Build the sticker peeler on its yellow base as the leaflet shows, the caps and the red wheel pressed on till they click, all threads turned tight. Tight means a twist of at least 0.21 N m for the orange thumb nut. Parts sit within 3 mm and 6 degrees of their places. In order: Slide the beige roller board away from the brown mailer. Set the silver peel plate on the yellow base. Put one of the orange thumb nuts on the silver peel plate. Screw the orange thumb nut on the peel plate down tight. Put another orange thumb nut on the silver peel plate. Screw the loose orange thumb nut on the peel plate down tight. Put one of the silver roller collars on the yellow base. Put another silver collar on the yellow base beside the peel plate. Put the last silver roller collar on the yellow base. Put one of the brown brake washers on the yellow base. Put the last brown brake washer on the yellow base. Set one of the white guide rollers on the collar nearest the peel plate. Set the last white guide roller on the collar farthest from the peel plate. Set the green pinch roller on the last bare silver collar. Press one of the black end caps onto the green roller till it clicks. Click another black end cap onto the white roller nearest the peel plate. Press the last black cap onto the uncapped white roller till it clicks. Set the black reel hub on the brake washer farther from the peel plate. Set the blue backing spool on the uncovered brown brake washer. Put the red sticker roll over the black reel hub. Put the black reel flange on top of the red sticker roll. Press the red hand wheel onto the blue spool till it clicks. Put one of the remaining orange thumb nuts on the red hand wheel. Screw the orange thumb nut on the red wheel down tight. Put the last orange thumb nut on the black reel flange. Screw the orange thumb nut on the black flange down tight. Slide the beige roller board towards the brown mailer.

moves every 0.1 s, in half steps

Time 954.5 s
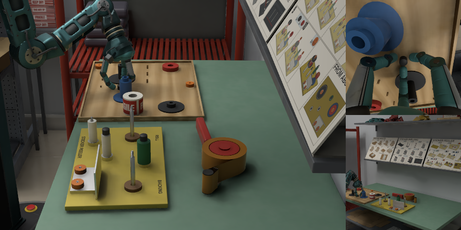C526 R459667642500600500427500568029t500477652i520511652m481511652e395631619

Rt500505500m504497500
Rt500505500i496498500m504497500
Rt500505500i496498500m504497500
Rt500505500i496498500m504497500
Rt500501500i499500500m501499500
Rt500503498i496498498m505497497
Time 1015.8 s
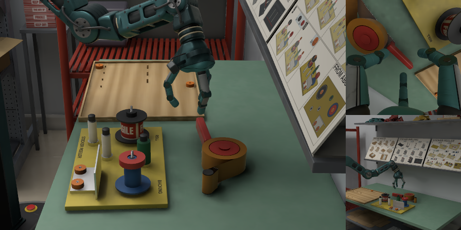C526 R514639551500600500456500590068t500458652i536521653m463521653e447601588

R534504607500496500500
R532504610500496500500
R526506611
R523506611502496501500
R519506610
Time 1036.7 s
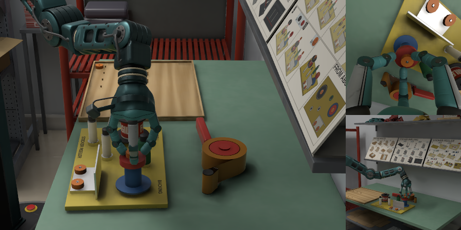C526 R480644497500600501495499600036t500474652i524514653m478512652e434595561

R529500518t500501500
R537500515
R542498498i494496498
R540500489i491495497
R515500504i489494496
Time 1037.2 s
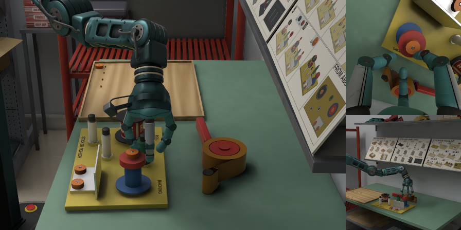C526 R489645499500600501495499600036t500475652i525514653m478512652e440588561

R482500532i489494496
R463502555i497498499
R470498537i502501501
R485498503
R489500476i503502501
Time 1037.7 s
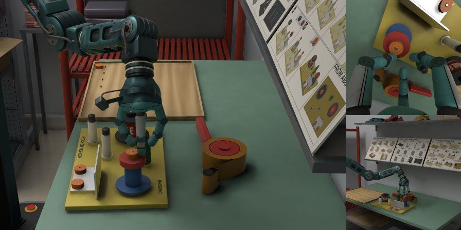C526 R484644506500600500495500600032t500475652i520512652m478512652e435599567

R481502469
R468502476
R457500486t500498501
R475500483
R505500468
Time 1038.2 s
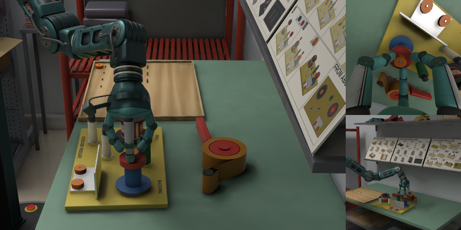C526 R478645499500600500495500600035t500473653i522513652m478512652e432600564

R529500480
R532502508
R543502514i498499500
R554500503i495497499
R537498512i491495498
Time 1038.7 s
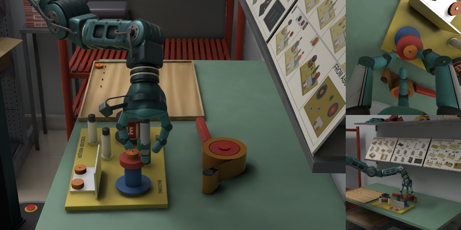C526 R488644499499600501495499600042t500474653i532518655m478512652e439590561

R505500529i486492497
R470504522i489494497
R453500498i498499499
R450498488i502501500
R458500494i503502501
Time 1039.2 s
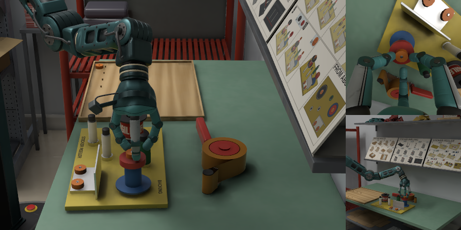C526 R481644501501600500495500600034t500473653i520511652m478512652e434598564

R481502485t500502499
R511502468t500504498
R526500480t500503499
R528498510t500501500
R541500516
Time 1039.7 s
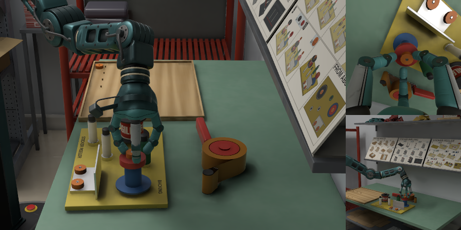C526 R482645499500600501495499600037t500475652i526515654m478512652e435595562

R557500503i495497498
R539500509i492496498
R505500529i487492496
R467504522i489494497
R452500499i498499499
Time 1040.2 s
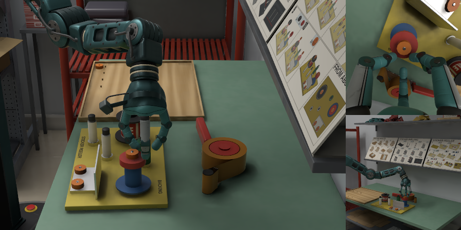C526 R485645502500600500495500600031t500475652i519511651m478512652e437596565

R450496488i502501501
R458498494
R481504485t500502499
R510502469
R528498481
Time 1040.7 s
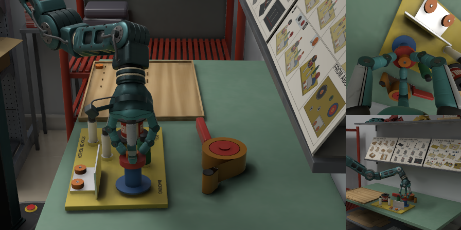C526 R480645497500600501495499600035t500475652i523513653m478512652e433597562

R529498508
R543500514
R557500503
R538500510i492495497
R503500528i487492496
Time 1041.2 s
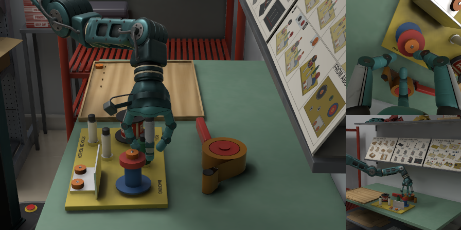C526 R488644501500600500495500600036t500475652i524514653m478512652e440589562

R467504522i489494496
R454500499i498499500
R452498489i502501501
R458500494
R477502494
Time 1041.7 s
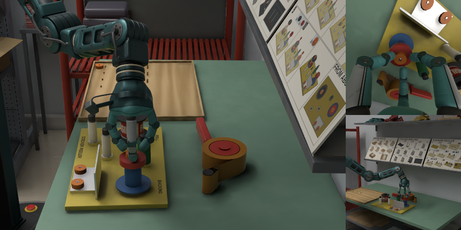C526 R479644501501600500495500600035t500471653i521512652m478512652e432600565

R497502487
R509498489t500504499
Rt500502500
R503500500t500500501
Rt500499500
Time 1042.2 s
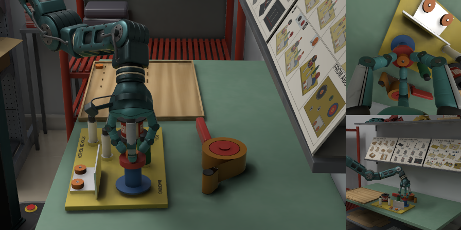C526 R479645499500600500495500600033t500475653i521512652m478512652e433598563

Rt500499500
R505500491
R511500480
R518498491
R524498515
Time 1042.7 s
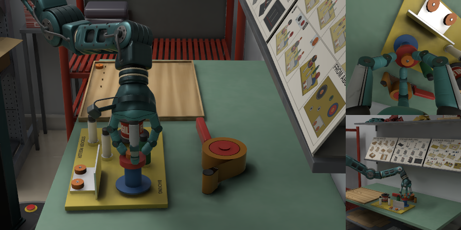C526 R481645497500600501495499600037t500475652i526515653m478512652e435594561

R541500516
R556500501i494497499
R536498509i491495498
R505500529i485491496
R468504523i486492496
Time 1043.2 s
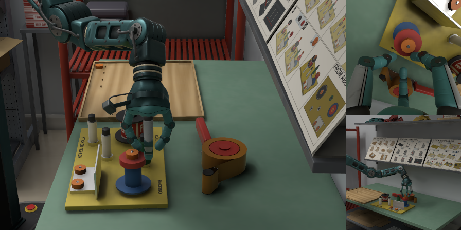C526 R487645502500600500495500600033t500475652i520512652m478512652e438592563

R454502499i498499499
R450498488i502501501
R457500493i504502501
R481502485
R510502469t500504499
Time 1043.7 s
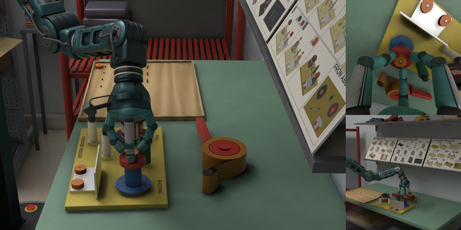C526 R479645499500600500495500600034t500474653i521512652m478512652e432600564

R528498481
R528500510
R543500514
R557500503i495497499
R540498511i492495498
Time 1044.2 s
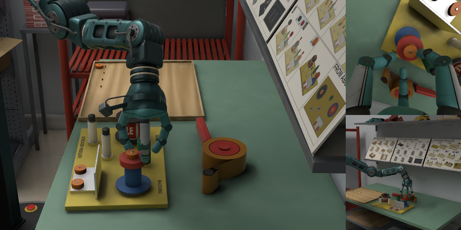C526 R487644499499600501495499600043t500475653i533519655m478512652e439590561

R506500531i486492496
R470504522i487493496
R454500499i498499499
R450498488i502501501
R455500495500498500500
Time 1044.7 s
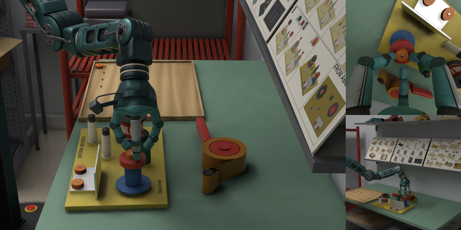C526 R480644501501600500495500600034t500472653i520512652m478512652e434598564

R468504498500488503500
R488504498502474501500
R504500495500464500500
R507500495500460500500t500504498
R508500493500460500500
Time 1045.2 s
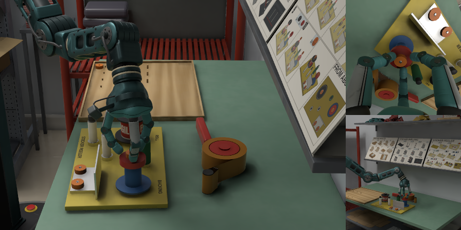C526 R478645500500600500469500595034t500474652i521512652m478512652e430602564

R506502492500462500500t500504499
R505500494500474500500
Rt500499500
Rt500498501
hold
hold
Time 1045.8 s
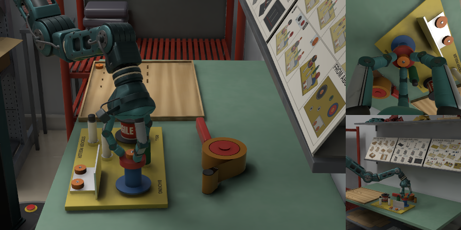C526 R479645499500600500455500589033t500475652i521512652m478512652e429601563

hold
hold
R497502500
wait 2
R500500500500498500500
hold
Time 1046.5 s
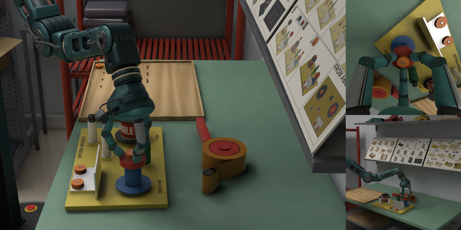C526 R479645499500600500455500589033t500475653i521512652m478512652e428602563

Rt500505500i496498500m503498500
Rm504498500
Rt500506500i496497500m504498500
Ri496497500m504498500
Rt500500499i496497500m501500500
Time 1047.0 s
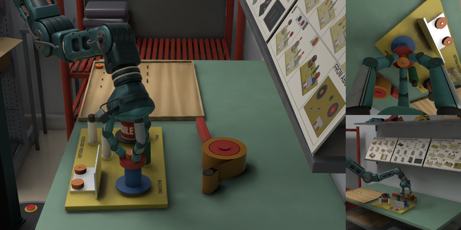C526 R479645499500600500454500589025t500479653i517510653m482511653e428602563

Rt500506497i495497497m505497497
Rt500519491i479488487m521488487
Rt500531482i467481473m534480474
R500500500500506500500t500534478i462478467m538478468
R500498500500520500500
R500498500500532500500
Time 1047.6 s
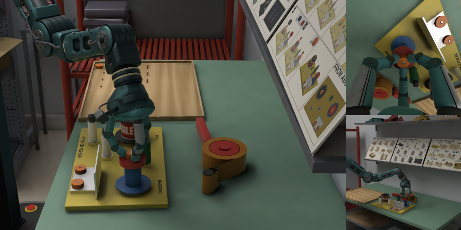C526 R479645498500600500460500591020t500482652i515509651m484510651e429601563

R500498500500538500500
R500498500500534500500
R500498500500520500500
hold
hold
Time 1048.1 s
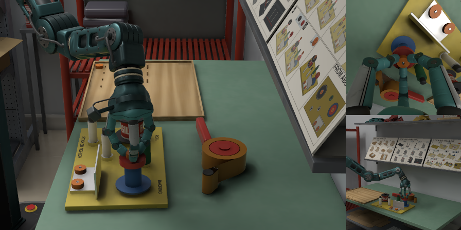C526 R479645498500600500480500598020t500482652i515509651m483510651e431600563

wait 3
R502496501500502500500
hold
hold
R500496500500518500500
R500496500500534500500
R500496500500540500500
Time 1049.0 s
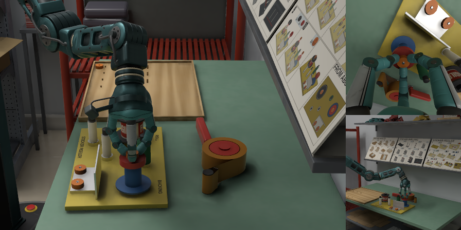C526 R479645498500600500494500600020t500482652i515509651m484510651e432598563

R500496500500538500500
R500496500498526499500
hold
hold
R502496501500518500500
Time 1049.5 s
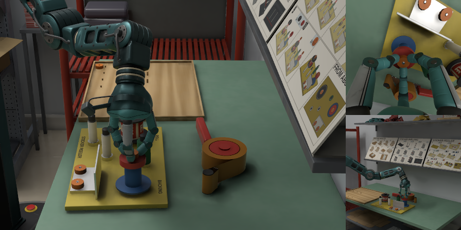C526 R479645498501600500508500600020t500482652i516509651m483510651e434597563

R502496501500534500500
R502496501500542500500
R500496503500542500500
R502496504502528501500t500530480i462478466m538478467
R503496505t500528482m539477467
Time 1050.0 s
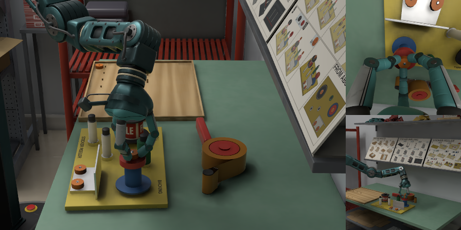C526 R478645498500600500534500594020t500485650i516509652m482511652e437591561

R503498505500504500500
hold
Rt500521488i469483477m532482478
Rt500507496i488494494m512493494
Rt500499500i500500501m500500501
Rt500499500i501501500m499500500
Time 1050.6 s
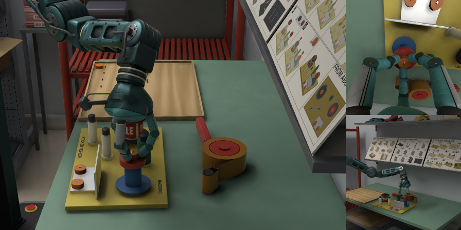C526 R478645498500600500535500594023t500484651i517510653m480511653e438591561

Rt500499500
Rt500499499i501500499m499501499
Rt500498499i502501499m497502500
Rt500498499i502501499m498501500
R500500503t500499499
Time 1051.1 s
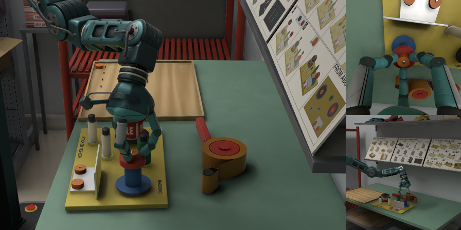C526 R479645498500600500536500593030t500479651i520512652m478513652e438591561

hold
R499500502500496500500
R500502500500470500500t500501500
R500502500500440500500
R499500502500424500500
